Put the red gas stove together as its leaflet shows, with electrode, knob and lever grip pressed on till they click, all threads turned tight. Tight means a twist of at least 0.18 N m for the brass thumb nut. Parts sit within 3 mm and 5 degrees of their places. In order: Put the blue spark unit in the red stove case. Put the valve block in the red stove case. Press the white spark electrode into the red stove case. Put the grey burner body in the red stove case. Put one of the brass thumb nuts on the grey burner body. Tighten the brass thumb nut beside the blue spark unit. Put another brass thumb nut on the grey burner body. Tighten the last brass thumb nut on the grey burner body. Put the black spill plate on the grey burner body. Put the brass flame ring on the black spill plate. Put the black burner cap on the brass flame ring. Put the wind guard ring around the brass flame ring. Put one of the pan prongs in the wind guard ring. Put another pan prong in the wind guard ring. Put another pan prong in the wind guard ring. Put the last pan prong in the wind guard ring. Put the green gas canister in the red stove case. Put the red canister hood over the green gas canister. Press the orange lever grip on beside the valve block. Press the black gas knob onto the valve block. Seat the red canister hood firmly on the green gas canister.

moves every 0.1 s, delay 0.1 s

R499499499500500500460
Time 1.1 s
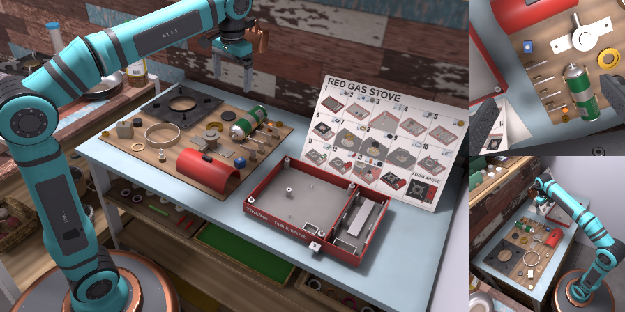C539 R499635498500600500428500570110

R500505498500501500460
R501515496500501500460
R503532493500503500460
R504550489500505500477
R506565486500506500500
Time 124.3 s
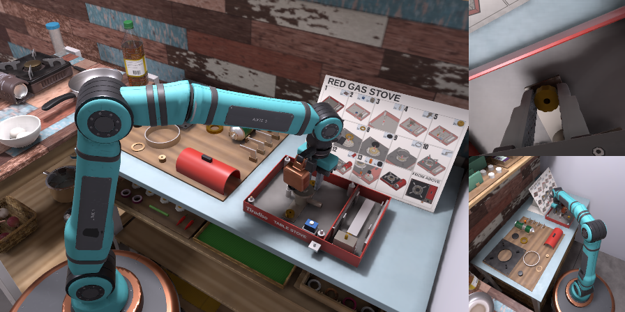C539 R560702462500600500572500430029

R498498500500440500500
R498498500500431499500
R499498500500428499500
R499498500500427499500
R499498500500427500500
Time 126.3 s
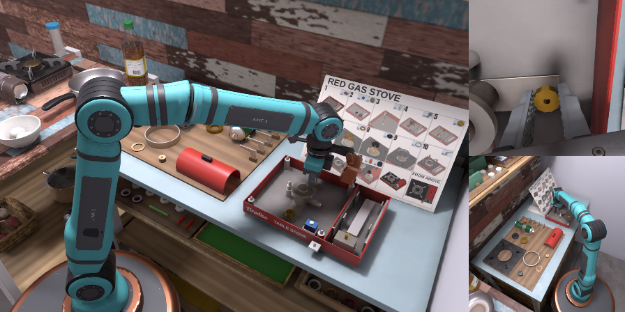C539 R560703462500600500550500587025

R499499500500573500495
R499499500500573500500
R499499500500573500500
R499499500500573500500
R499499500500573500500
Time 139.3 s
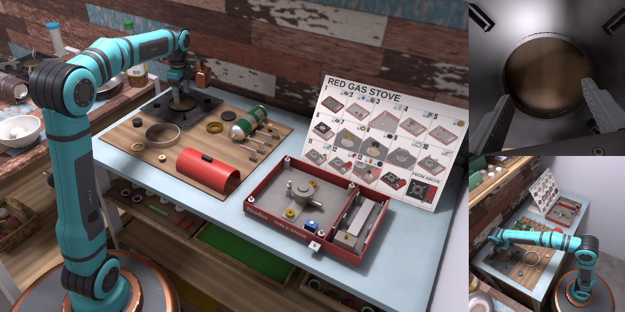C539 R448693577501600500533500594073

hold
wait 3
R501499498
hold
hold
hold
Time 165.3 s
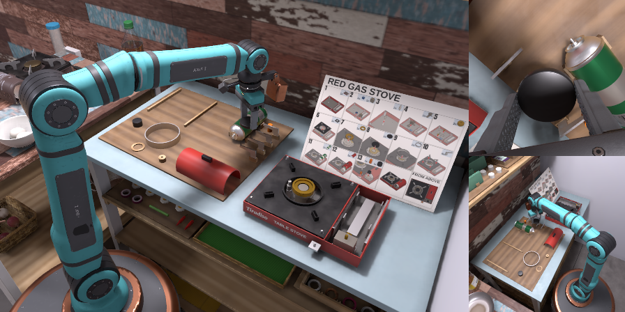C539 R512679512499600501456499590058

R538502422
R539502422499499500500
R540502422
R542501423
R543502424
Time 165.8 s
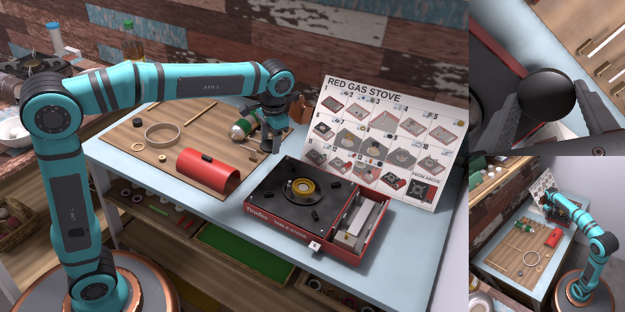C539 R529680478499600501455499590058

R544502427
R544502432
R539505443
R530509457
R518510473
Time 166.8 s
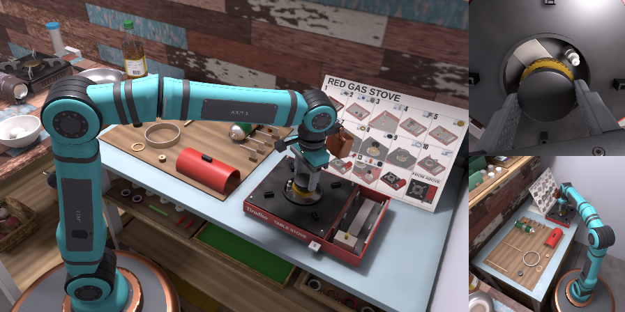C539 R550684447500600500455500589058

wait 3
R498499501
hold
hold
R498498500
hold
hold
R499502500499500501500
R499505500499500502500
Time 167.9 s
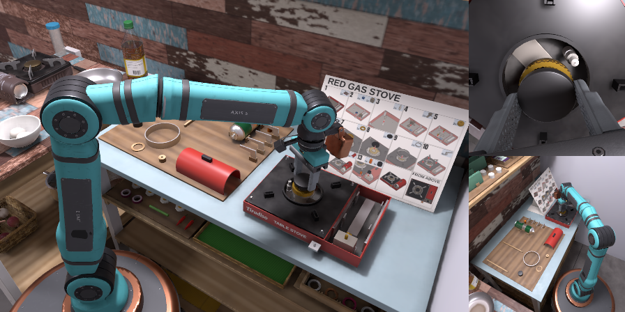C539 R550684447500600500455500589058

R499508500
R498508500
R498506499
hold
hold
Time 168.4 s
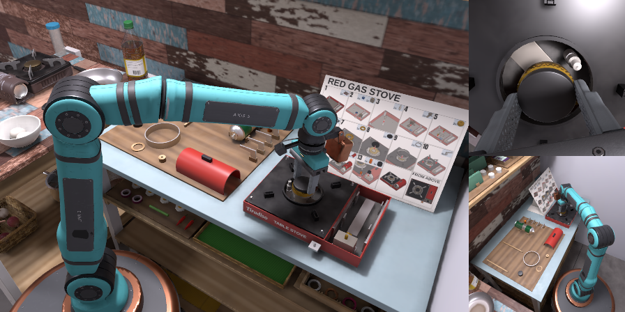C539 R550688447498600499455500589058

hold
R499498500500500500510
R499498500500500500509
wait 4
R498497500
R498489500
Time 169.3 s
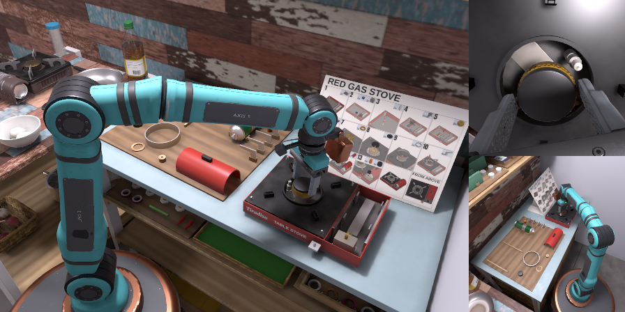C539 R550688447498600499455500589067

R497477502
R490461507
R479451514
R462457525
R447473536
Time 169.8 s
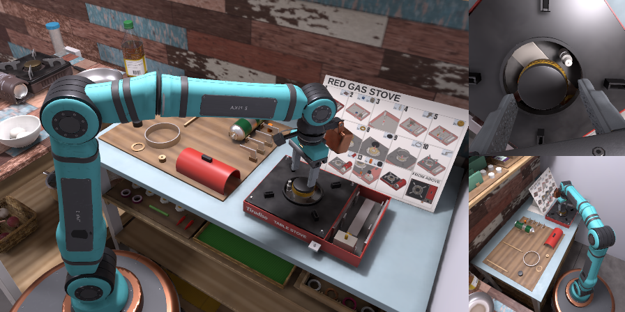C539 R548678449498600499455500589067

R437492543500501499500
R433504546500501500517
R431510547
R431512547501500500500
R431513547
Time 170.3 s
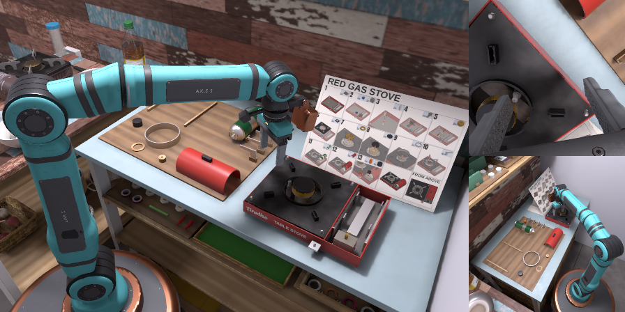C539 R525674465499600499455500589084

R431512547
R431513547
R431513547501501500500
R431513547
R431513547
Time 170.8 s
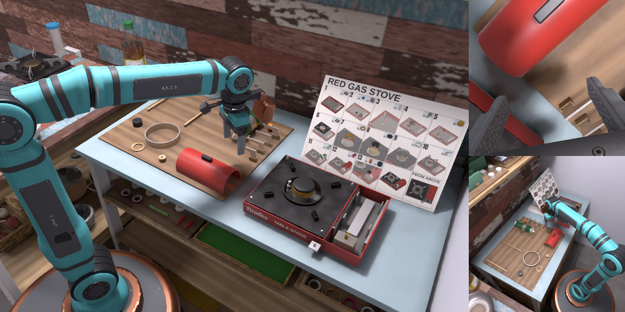C539 R498679483499600499455500589084

R431513548
R431513548501500500500
R431514548
R431513547
R431513547
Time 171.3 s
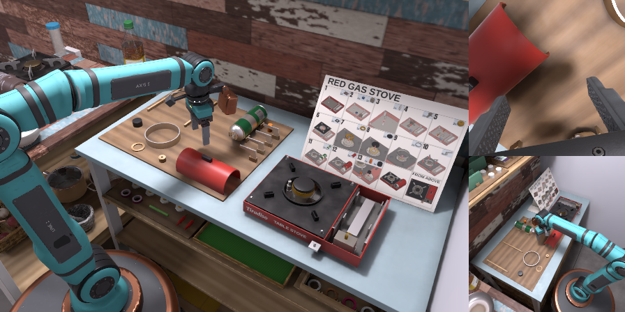C539 R470685502500600499456501590084

R432513547501501500500
R436513545
R441513541
R454515532
R468516522
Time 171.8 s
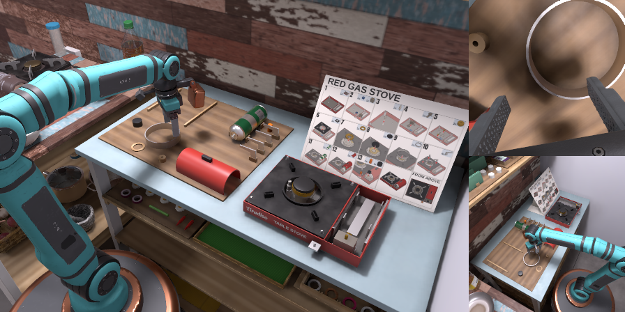C539 R444690520501600499456501590084

R482512512
R492507505
hold
R499500500
hold
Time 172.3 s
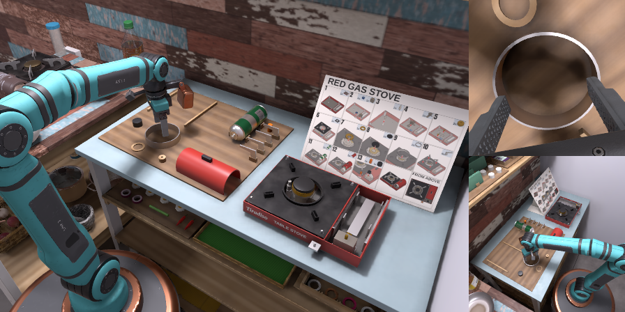C539 R436695526500600500456500590084

hold
hold
hold
R501499499
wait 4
R499506498
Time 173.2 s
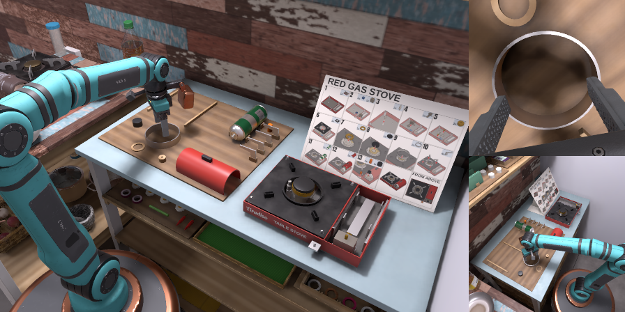C539 R436695526500600500456500590084

R499513498
R499519498
R499520499
R500515499
hold
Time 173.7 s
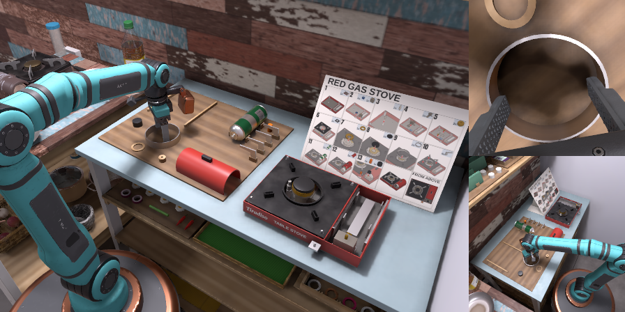C539 R436701526500600500456500590084

hold
hold
hold
R499499499500500500517
hold
hold
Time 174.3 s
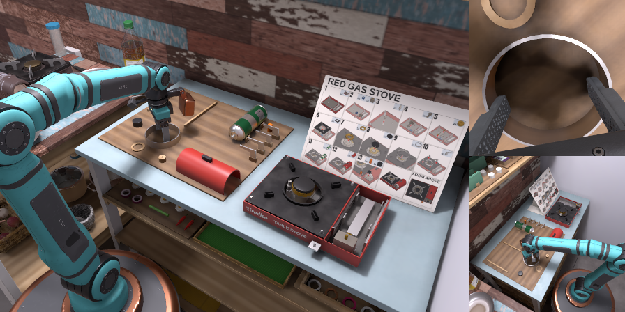C539 R436702526500600500456500590087

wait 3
R500497499
R500488499
R501474498
R507455495
R515440489
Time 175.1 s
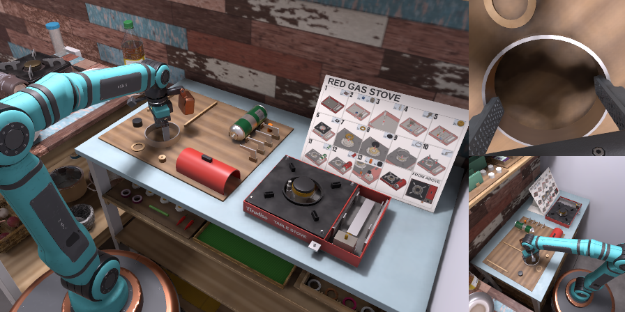C539 R436699525500600500456500590099

R531439477
R546447466
R559465457
R567481452
R571492449
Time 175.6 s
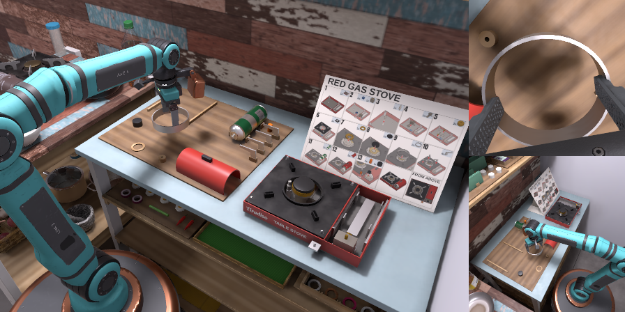C539 R449679517500600500456499590099

R572498447
R573500446
R573501446
R573501447
R573501447
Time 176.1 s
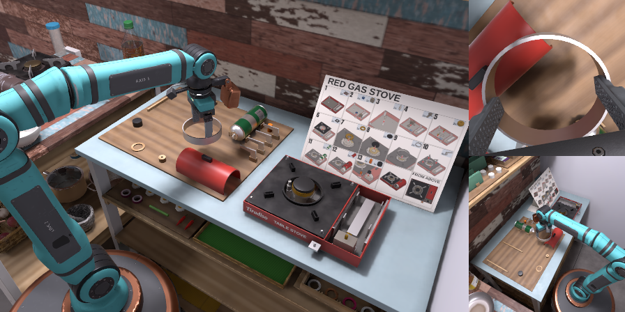C539 R478677497499600501456499590099

R573501447
R574501447
R574501447499499499500
R574501447
R573502447
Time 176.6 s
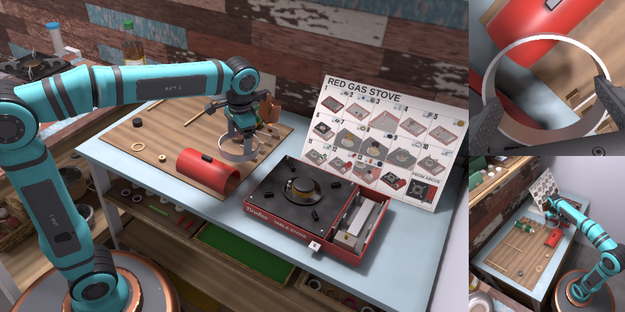C539 R507677477499600501456499590099

R573501447
R572502447
R570503449
R560508456
R547514465
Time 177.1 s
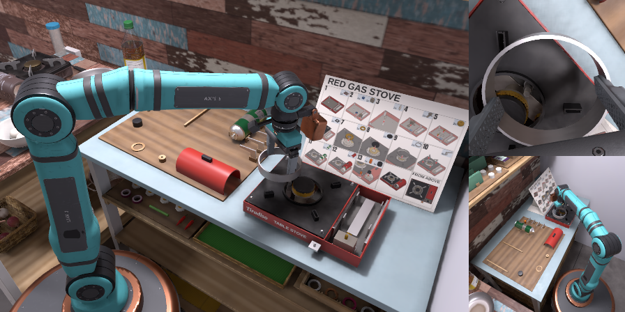C539 R536678456499600501456499590099

R531520477
R518523486
R509518493
hold
hold
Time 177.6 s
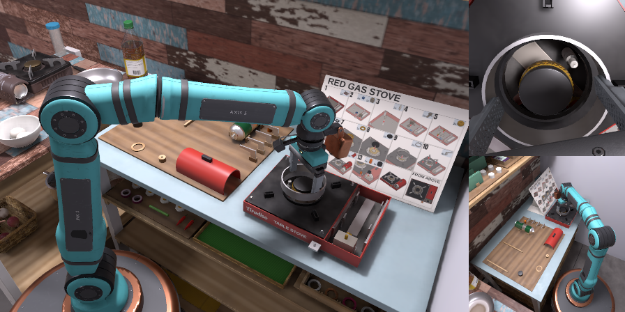C539 R550685447500600500456500590099

hold
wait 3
R498498501
hold
hold
hold
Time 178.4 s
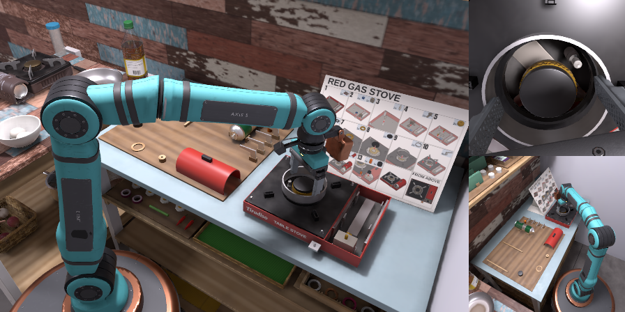C539 R550686447500600500456500590099

hold
R498503500
R498507501
R498511501
R499511500
R499508500
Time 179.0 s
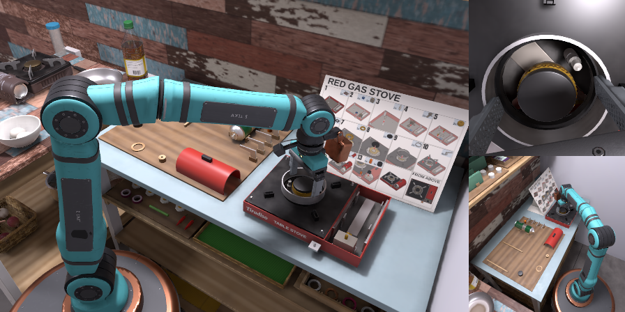C539 R550688447500600500456500590099

hold
hold
hold
hold
R498499500500500500490
R498499500500500500490
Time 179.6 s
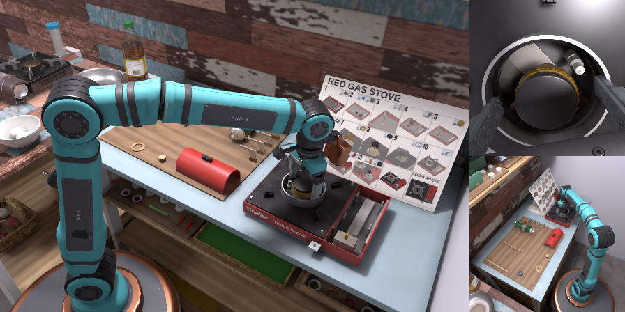C539 R550691447500600500456500590099

hold
hold
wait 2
R499493500
R499484500500500499503
R496472505500503499500
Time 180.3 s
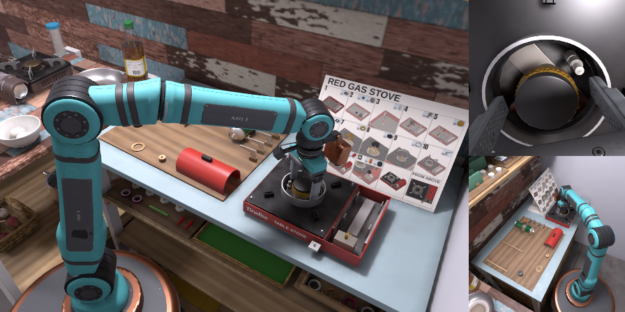C539 R550691447500600500456500590089

R489461514500509500500
R478464528500518500500
R467478545500528500500
R458495557500536500500
R453506564500540500500
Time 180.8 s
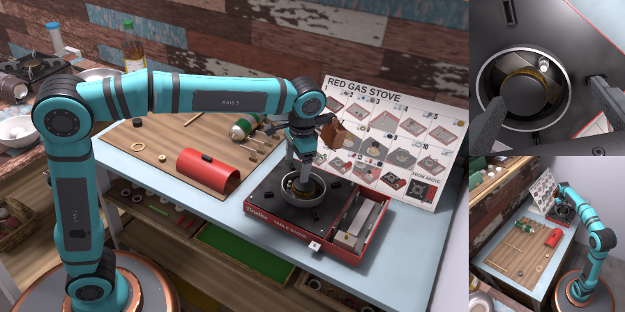C539 R543679457500600500475500597092

R452511566501541500460
R451513567501542500460
R453513565501541500460
R455514562501539500460
R462514551501533500473
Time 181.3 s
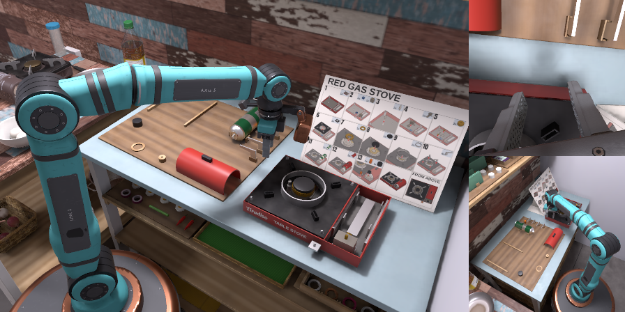C539 R524684483500600500531500595035

R472515538501524500500
R482514523500515501500
hold
R496504505
R498501501
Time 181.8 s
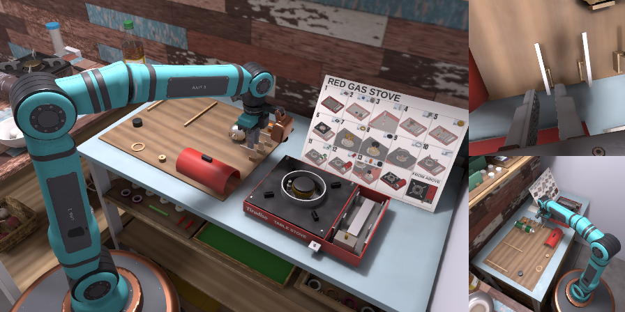C539 R515689495500600499556500583018

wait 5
R499499499
hold
hold
R499508499
R499517499
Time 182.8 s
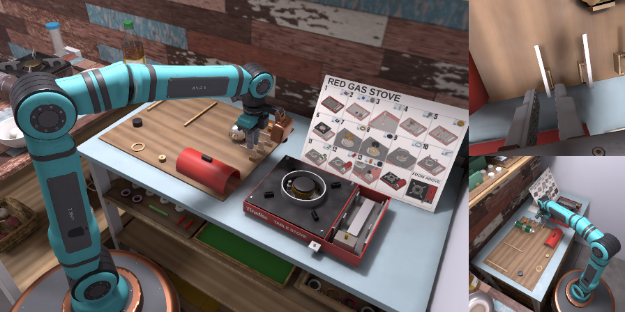C539 R515690495500600500556500583018

R499524499
R499524500
R499517500
hold
hold
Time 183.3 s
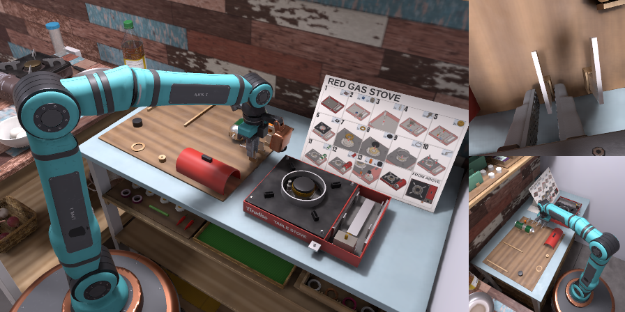C539 R515698495500600500556501583018

hold
hold
R499499500500500499482
hold
hold
hold
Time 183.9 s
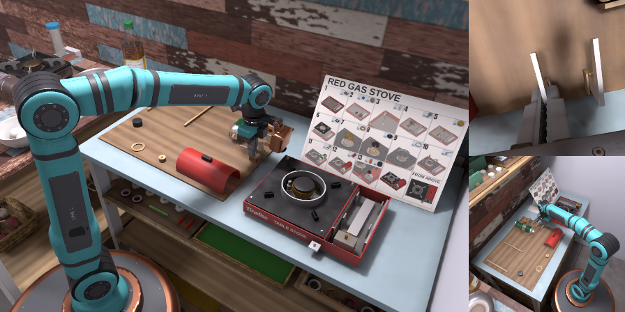C539 R515699495500600500556500583003

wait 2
R499494499
R499485499
R500472499501499500500
R502458498
R509447492500496500500
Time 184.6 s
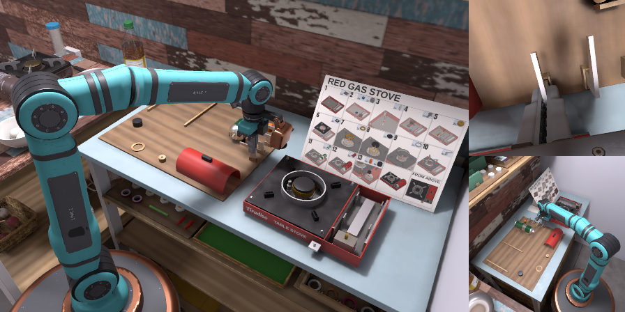C539 R515694495500600500556500583003

R519441484500492501500
R533447474499487501500
R546462465500482501500
R555479458499478501500
R560493453500476501500
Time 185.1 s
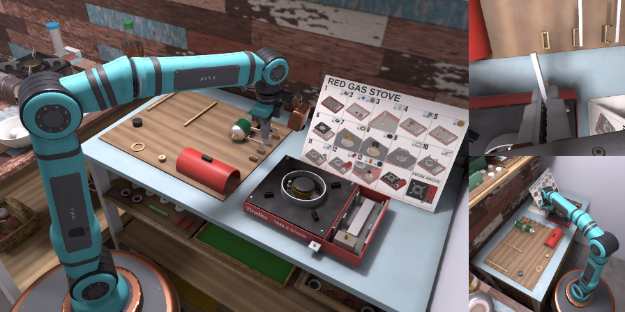C539 R527674487499600500543500590003

R562501451499475501500
R563505451500475501500
R563506451499475501500
R562507451500475501500
R560507453500476500500
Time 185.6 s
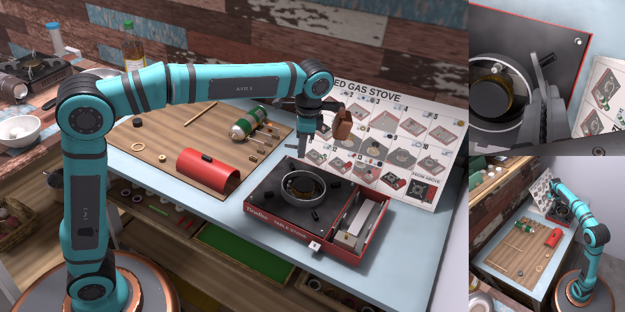C539 R552675468497600499509501600003

R556508456500478500500
R546509464500482500500
R533512473500486500500
R520511484
hold
